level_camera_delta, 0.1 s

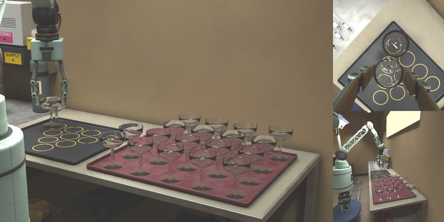R -455 538 2076, 0 100 0, 100 0 10, 83. Base. Camera 1459, 0 27 96, 100 -1 0

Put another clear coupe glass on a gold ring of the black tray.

R501511500500500500493 B500500500
